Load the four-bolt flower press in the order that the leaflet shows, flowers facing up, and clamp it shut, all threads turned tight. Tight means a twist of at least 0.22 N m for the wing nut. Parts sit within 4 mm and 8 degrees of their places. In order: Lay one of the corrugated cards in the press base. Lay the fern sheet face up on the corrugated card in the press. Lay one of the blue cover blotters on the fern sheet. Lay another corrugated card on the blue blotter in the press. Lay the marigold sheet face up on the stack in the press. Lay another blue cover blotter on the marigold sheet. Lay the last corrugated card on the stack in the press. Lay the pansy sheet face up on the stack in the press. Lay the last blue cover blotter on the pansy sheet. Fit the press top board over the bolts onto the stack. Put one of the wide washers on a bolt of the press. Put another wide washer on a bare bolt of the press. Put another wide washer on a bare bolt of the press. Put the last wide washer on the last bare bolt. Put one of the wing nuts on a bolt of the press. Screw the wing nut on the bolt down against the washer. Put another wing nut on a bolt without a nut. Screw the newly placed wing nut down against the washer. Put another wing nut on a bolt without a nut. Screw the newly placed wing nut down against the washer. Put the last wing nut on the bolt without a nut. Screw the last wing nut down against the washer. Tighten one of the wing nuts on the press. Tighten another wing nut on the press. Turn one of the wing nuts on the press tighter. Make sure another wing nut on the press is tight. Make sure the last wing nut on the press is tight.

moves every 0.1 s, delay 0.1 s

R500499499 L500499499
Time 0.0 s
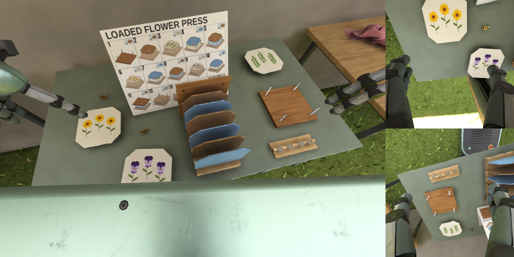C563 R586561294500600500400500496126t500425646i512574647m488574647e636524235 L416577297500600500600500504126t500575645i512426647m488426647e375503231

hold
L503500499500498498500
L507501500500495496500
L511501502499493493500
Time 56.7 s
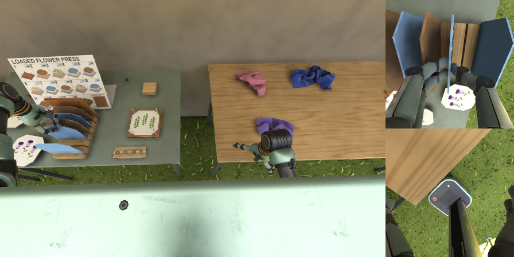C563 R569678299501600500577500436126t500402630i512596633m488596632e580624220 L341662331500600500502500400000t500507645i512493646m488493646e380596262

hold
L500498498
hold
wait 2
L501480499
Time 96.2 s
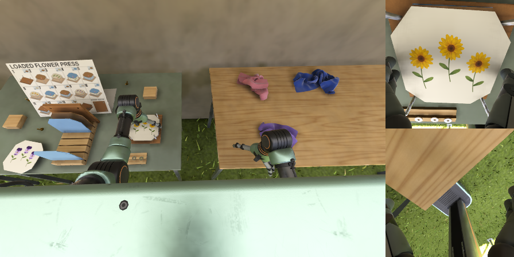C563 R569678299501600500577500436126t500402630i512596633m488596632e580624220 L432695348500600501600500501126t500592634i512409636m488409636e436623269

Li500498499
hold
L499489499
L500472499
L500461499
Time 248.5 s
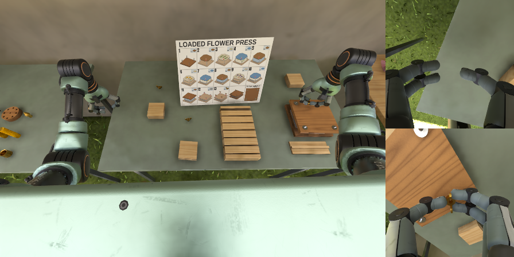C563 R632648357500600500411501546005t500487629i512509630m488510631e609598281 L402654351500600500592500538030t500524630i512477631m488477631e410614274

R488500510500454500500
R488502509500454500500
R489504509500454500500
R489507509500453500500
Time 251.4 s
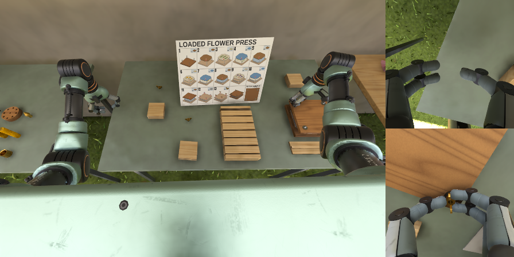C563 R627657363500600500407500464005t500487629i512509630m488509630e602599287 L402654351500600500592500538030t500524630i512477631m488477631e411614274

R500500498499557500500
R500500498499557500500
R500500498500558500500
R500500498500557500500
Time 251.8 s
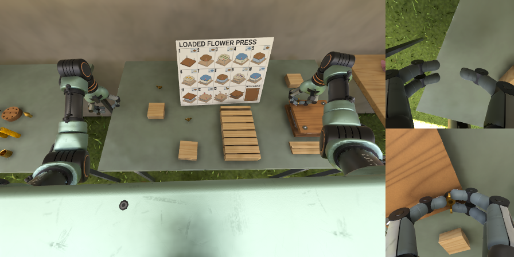C563 R627657363500600500412500547005t500487629i512509630m488509630e602599287 L402654351500600500592500538030t500524630i512477631m488477631e411614274

R500500498500556500500t500505497m500496499
R500500498500556500500
R500500498500556500500
R500500498500557500500
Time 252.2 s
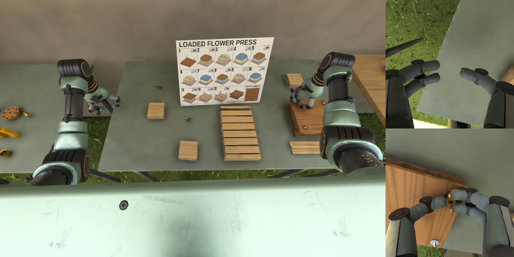C563 R627657363500600500477500597005t500487629i512509630m488509630e602599287 L402654351500600500592500538030t500524630i512477631m488477631e411614274

R499500498500558500500
R499500498500556500500
R500500499500558500500
R500500499500557500500
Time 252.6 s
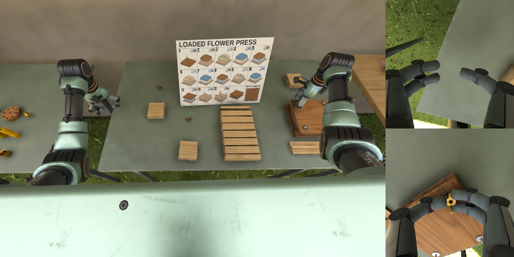C563 R626657363500600500558500581005t500487629i512509630m488510630e602600287 L402654351500600500592500538030t500524630i512477631m488477631e411614274

R500500499500556500500
R500500499500556500500
R500500498500556500500
R500500498500557500500
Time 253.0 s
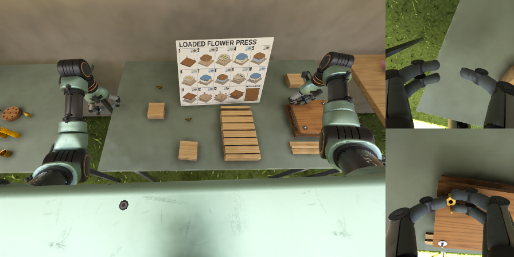C563 R626657363500600500600500510005t500487629i512509630m488509630e602599287 L402654351500600500592500538030t500524630i512477631m488477631e411614274

R500500498500558500500
R500500498500557500500
R500500498500557500500
R500500498500556500500
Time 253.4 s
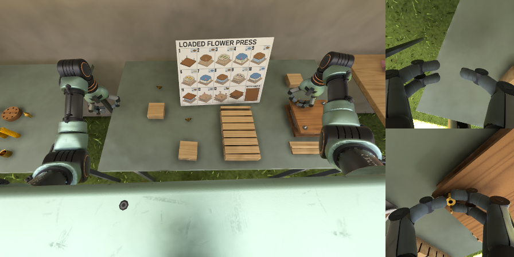C563 R626657363500600500573500431005t500487629i512509630m488509630e602599287 L402654351500600500592500538030t500524630i512477631m488477631e410614273

R500500498500556500500
R500500498500553500500
R500500498500534500500
R500500498500513500500
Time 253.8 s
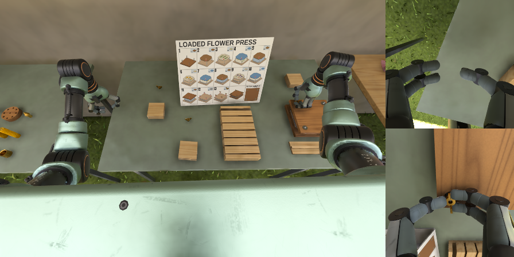C563 R627657363500600500500500400005t500487629i512509630m488509630e602599287 L402654351500600500592500538030t500524630i512477631m488477631e410614273

hold
hold
R500499498500498500500t500503499i500499500m500497499
R500497498500496500500t500501500m500499500
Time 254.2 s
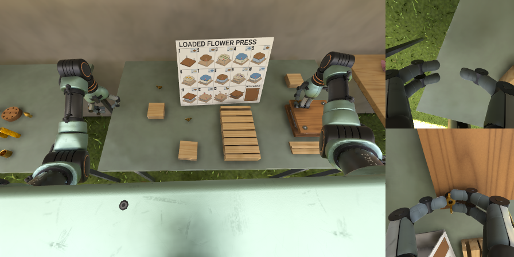C563 R627657363499600500488500401005t500487629i512509630m488509630e602599288 L402654351500600500592500538030t500524630i512477631m488477631e410614274

R499489498500491499500t500499500i500501500m500501500
R499482498500482499500t500498500i500502500m500502500
R500484498500466500500t500497499i500503499m500504499
R500492499500452501500t500495500i500506500m500507500
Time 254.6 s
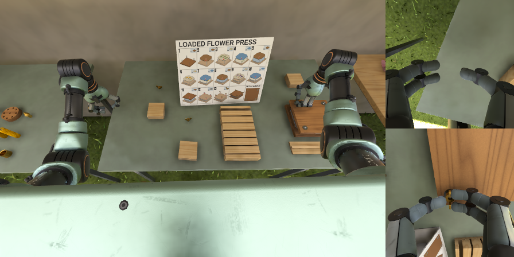C563 R626655363500600500498500400006t500486630i512510630m488510630e602599287 L402654351500600500592500538030t500524630i512477631m488477631e410614273

R499497499500445501500i500507500m500507500
R499499500501444500500t500497500i500506501
R499499499501443500500
R500499498500443500500
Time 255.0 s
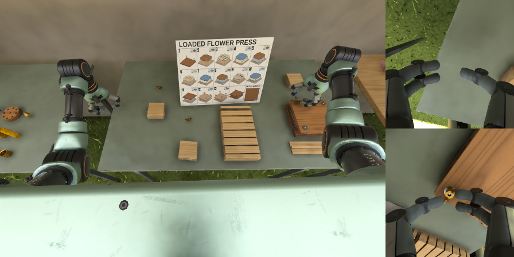C563 R626652363500600500571500430018t500481629i512516630m488517630e603598287 L402654351500600500592500538030t500524630i512477631m488477631e410614273

R500499498500444500500i500501500m500501500
R499499499500444500500
R499499499500443500500
R500499499500443500500
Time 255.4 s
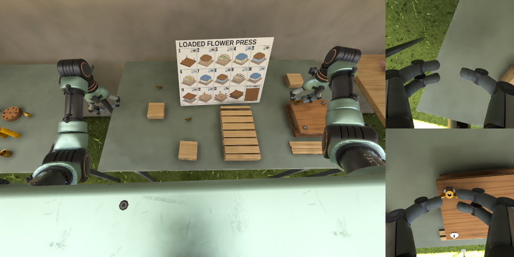C563 R627652363500600500600500507021t500480629i512518630m488518630e603598287 L402654351500600500592500538030t500524630i512477631m488477631e410614274

R500499499500444500500
R499499499500444500500
R499499499500444500500
R500499499500445501500
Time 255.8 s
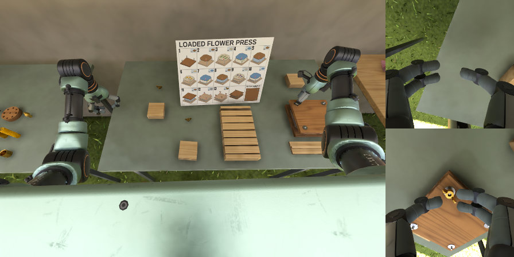C563 R626652363500600500560500580021t500480629i512518630m488518630e603599287 L402654351500600500592500538030t500524630i512477631m488477631e410614274

R500498499500444501500
R500498499501443500500
R499499499501444500500
R499499498500445500500
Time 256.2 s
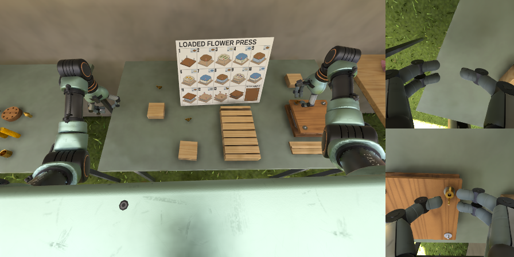C563 R627652363500600500492500600021t500480629i512518630m488518630e603598287 L402654351500600500592500538030t500524630i512477631m488477631e410614274

R500499499500444500500
R500499499500443500500
R499499499500444500500
R499498499500445500500
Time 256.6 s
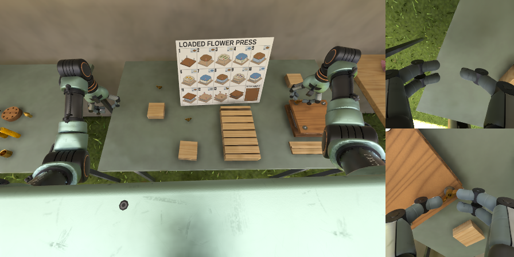C563 R627652363500600500414500551021t500480629i512518630m488518630e603598287 L402654351500600500592500538030t500524630i512477631m488477631e410614274

R500498499500444500500
R500499498500445500500
R499499498500444500500
R500499499501444500500
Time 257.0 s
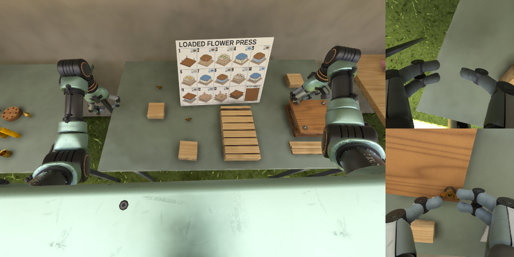C563 R627652363500600500404500470021t500480629i512518630m488518630e603598287 L402654351500600500592500538030t500524630i512477631m488477631e410614274

R500499499501445500500
R500505499500459500500
R499512499500479500500
R499511499500492500500
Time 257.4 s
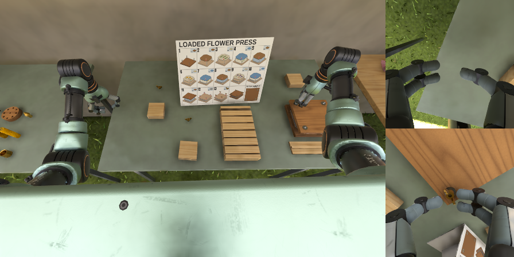C563 R627653363500600500451500413021t500480629i512518630m488518630e603599287 L402654351500600500592500538030t500524630i512477631m488477631e410614274

hold
hold
Rt500502500i500499500m500499500
R500499498500501500500t500506500i500495500m500495500
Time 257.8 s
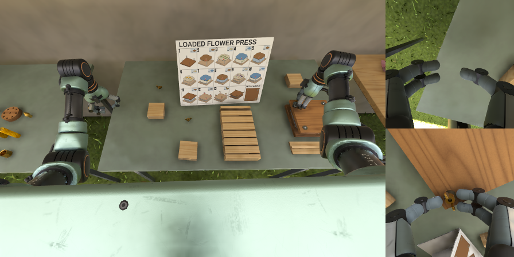C563 R626656363500600500457500410021t500480629i512518630m488518630e602599287 L402654351500600500592500538030t500524630i512477631m488477631e410614273

R500499499500502500500t500505500
Rt500504500i500495500m500495500
R499499499500502500500t500503500i500495500m500495500
Rt500503500i500495500m500501500
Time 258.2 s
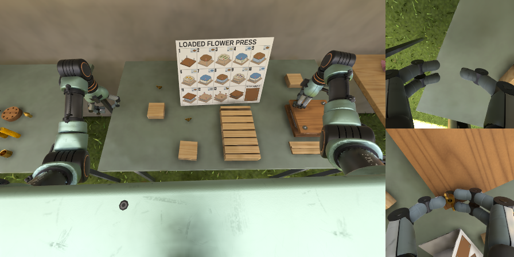C563 R627656363500600500456500410012t500485629i512514630m488515631e602599288 L402654351500600500592500538030t500524630i512477631m488477631e410614274

R499499499500501500500t500498500i500495500m500501500
R499499499500505500500i500495500
R499499499500525500500i500495500
R500499499501545500500t500502499i500499499m500498499
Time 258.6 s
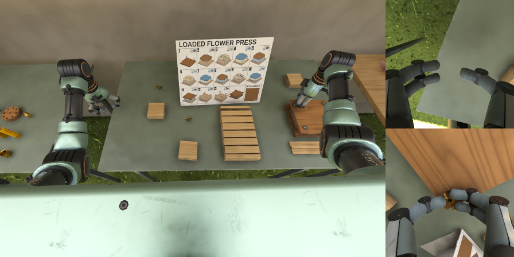C563 R626656363500600500452499412010t500485629i512508631m488515631e602599288 L402654351500600500592500538030t500524630i512477631m488477631e410614274

R500499499501555499500t500506498i500498498m500495498
R500499500500555500500t500509496i500496497m500492496
R500499500500557500500t500506497i500497498m500493497
R499499499500557500500t500506497m500493497
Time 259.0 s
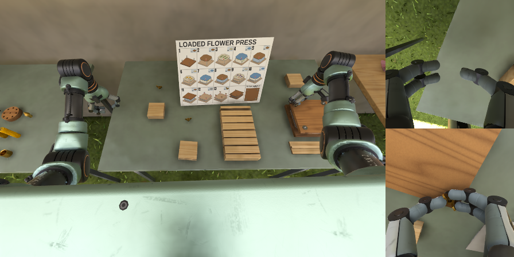C563 R627656363500600500405500468007t500487629i512506629m488515631e602599287 L402654351500600500592500538030t500524630i512477631m488477631e410614274

R499499499500557500500i500496498m500493497
R499499500500556500500t500507497i500496498m500493497
R500499500500556500500t500508496i500495498m500493497
R500499500500556500500
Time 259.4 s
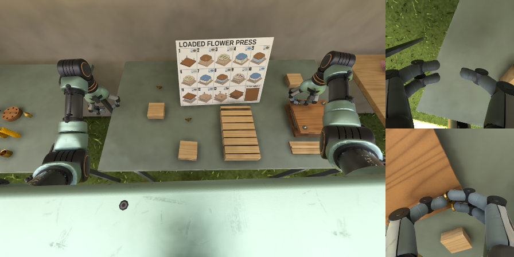C563 R626656363500600500413500550005t500487629i512505629m488513630e602599287 L402654351500600500592500538030t500524630i512477631m488477631e410614274

R500499500500557500500t500508495i500495498m500492496
R500499500500556500500t500509495
R501499499500556500500
R501499499500556500500
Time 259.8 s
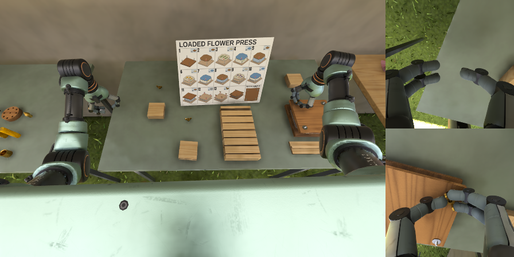C563 R626656363500600500480500598004t500488629i512505629m488512630e602599288 L402654351500600500592500538030t500524630i512477631m488477631e411614274

R501499499500557499500
R501499499500556499500
R501499498500556500500
R501499498500557500500
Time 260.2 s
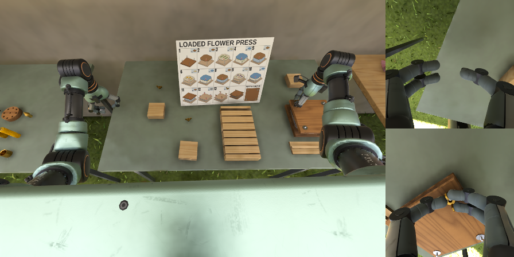C563 R626656363500600500559500581004t500488629i512505629m488512630e602599288 L402654351500600500592500538030t500524630i512477631m488477631e411614274

R501499498500556499500t500508495m500493497
R501499497500556499500
R501499497500557500500
R500500497500556500500
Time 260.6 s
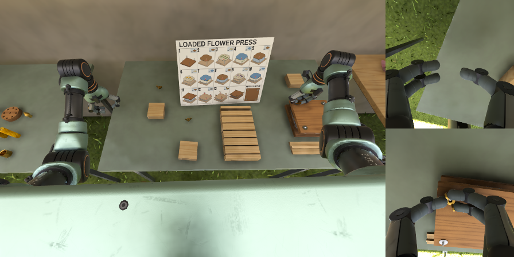C563 R626656363500600500600500508004t500488629i512505629m488513631e602599287 L402654351500600500592500538030t500524630i512477631m488477631e410614273

R500500497500555500500
R500500497500556500500
R500500497499557500500
R499500497499556500500
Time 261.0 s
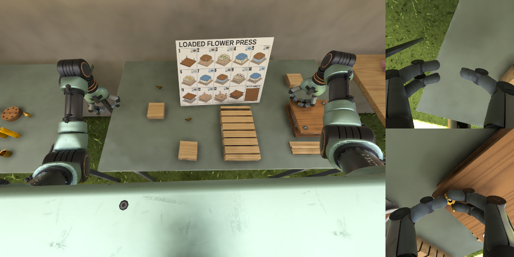C563 R627656363500600500579501439004t500488629i512505629m488513631e602599287 L402654351500600500592500538030t500524630i512477631m488477631e410614273

R499500497500556500500
R499499497500552500500
R498499498500533500500
R498500498500511500500
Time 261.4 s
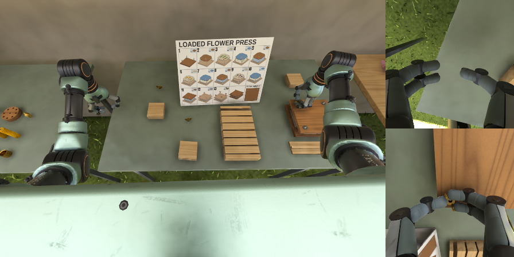C563 R627656363500600500498500400004t500488629i512505629m488513631e602599287 L402654351500600500592500538030t500524630i512477631m488477631e410614273

R498499498500502500500
hold
hold
R498498498500491500500t500507496i500496498m500494497
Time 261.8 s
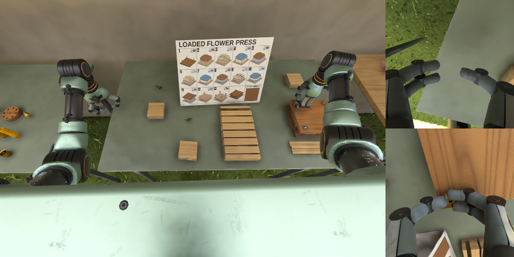C563 R627656363500600500487500401003t500488629i512505629m488512631e602599287 L402654351500600500592500538030t500524630i512477631m488477631e410614273

R498497498500483500500t500502498i500499499m500498499
R499491498500480500500t500499500i500501500m500501500
R499485499500478500500t500498500i500502500m500503500
R499487499500467500500t500497499i500503499m500505500
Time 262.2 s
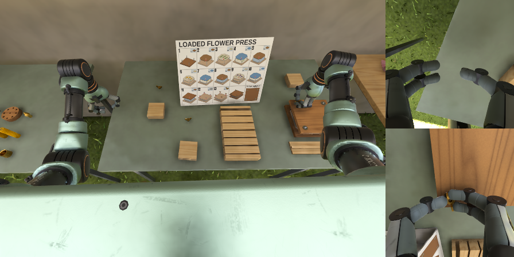C563 R626655363500600500507500400004t500487630i512506630m488512631e602599286 L402654351500600500592500538030t500524630i512477631m488477631e410614273

R499494499500454500500t500494500i500508500m500507500
R500499499500448500500t500494500i500511501m500505500
R500499499500448500500
R500499498500447500500
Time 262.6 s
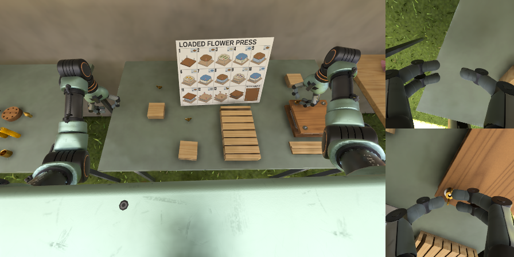C563 R627652363500600500563500423016t500482629i512513630m488518631e603599287 L402654351500600500592500538030t500524630i512477631m488477631e410614274

R500499498500446500500
R499499499500446500500
R499499499500447500500
R500499499500448500500
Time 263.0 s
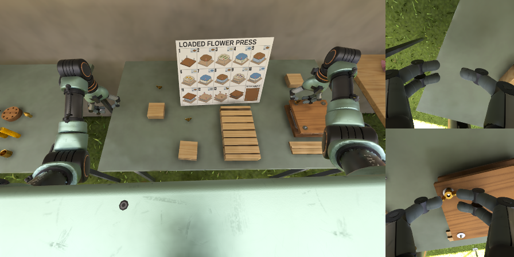C563 R627652363500600500600500492021t500480629i512518631m488519631e603599287 L402654351500600500592500538030t500524630i512477631m488477631e410614274

R500499499500447500500
R500499499500447500500
R499499498500446500500
R499498499500447500500
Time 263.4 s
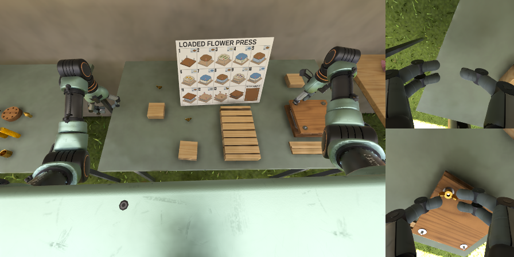C563 R627652363500600500576500565021t500480629i512518631m488519631e603599287 L402654351500600500592500538030t500524630i512477631m488477631e410614274

R500498499500448500500
R500499499500447500500
R499499498500446500500
R499499498500447500500
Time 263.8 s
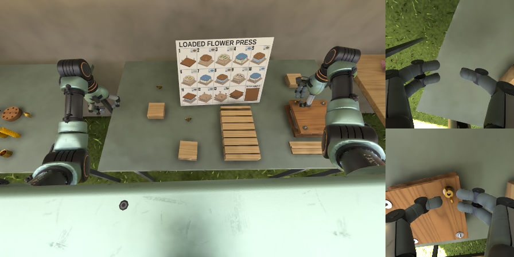C563 R627652363500600500506500600021t500480629i512518631m488519631e603599287 L402654351500600500592500538030t500524630i512477631m488477631e410614274

R500500499500451500500
R500507499500466500500
R499513499500484500500
R499510499500494500500
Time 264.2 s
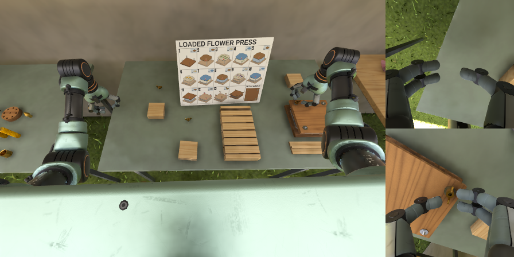C563 R627653363500600500442500581021t500480629i512518631m488519631e603599287 L402654351500600500592500538030t500524630i512477631m488477631e410614274

hold
hold
hold
R500499498500501500500t500507500i500495500m500495500
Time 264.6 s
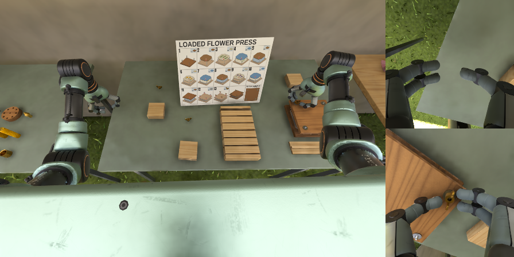C563 R626656363500600500438500578021t500480629i512518631m488519631e602599287 L402654351500600500592500538030t500524630i512477631m488477631e410614274

R500499499500502500500
R500499499i500495500m500495500
R500498499500501500500t500503500i500495500m500495500
R499499499500502500500t500498500i500495500m500495500
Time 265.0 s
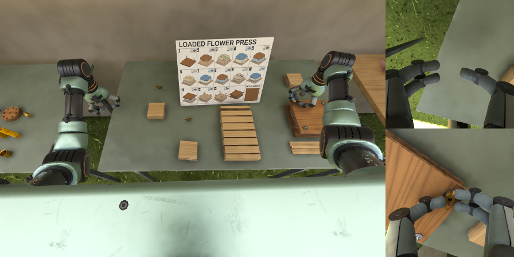C563 R627656363500600500439500579011t500486629i512514631m488514631e602599287 L402654351500600500592500538030t500524630i512477631m488477631e410614274

R499499499i500500499m500495500
R500499498500501500500i500501499m500495500
R500499498500505500500m500495500
R500499499500525500500t500501500i500499500m500497500
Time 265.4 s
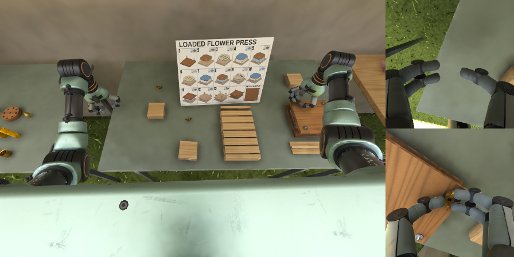C563 R627656363500600500441500581010t500484629i512513631m488509631e602599287 L402654351500600500592500538030t500524630i512477631m488477631e410614273

R500499499500546500500t500504498i500496498m500498498
R499498499501556500500t500508496i500493497m500496496
R499499498500558500500t500510495i500492496m500494495
R499499499500558500500
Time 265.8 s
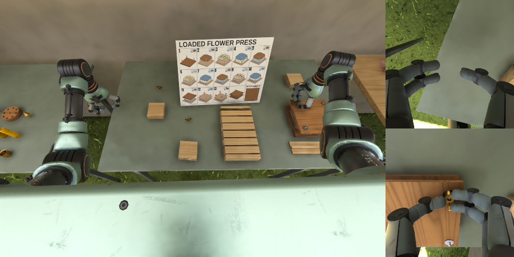C563 R627656363500600500504500600006t500486629i512511629m488507630e602599287 L402654351500600500592500538030t500524630i512477631m488477631e410614273

R499499499500558500500t500507497i500494498m500494497
R499499500500557499500t500506497i500495498m500495497
R500499500500557499500t500507496i500494497m500494497
R500499500501557500500t500508496
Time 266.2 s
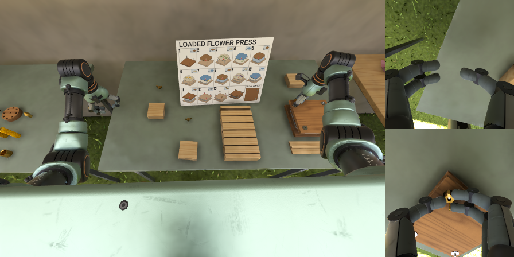C563 R627656363500600499572501569005t500486629i512511630m488507630e602599288 L402654351500600500592500538030t500524630i512477631m488477631e410614274

R500499500501559500500t500509495i500493496
R500499500500558500500m500494496
R500499500500557500500
R500499500500558499500
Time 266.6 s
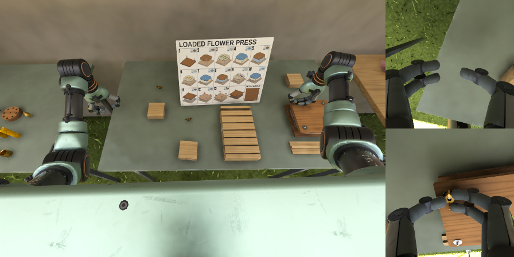C563 R626656363499600500600501491005t500486629i512511630m488507630e602599287 L402654351500600500592500538030t500524630i512477631m488477631e411614274

R501499500500557499500
R501499499500557500500
R501499499500558500500
R501499499500558500500
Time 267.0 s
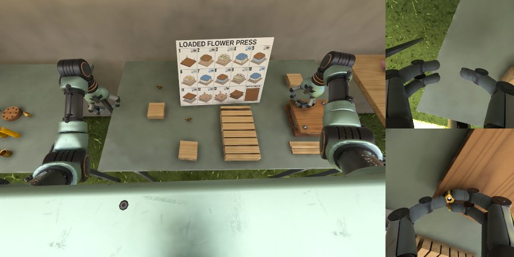C563 R626656363500600500548500412005t500486629i512511630m488507630e602599287 L402654351500600500592500538030t500524630i512477631m488477631e411614274

R501499498500553500500
R502499498500535500500
hold
hold
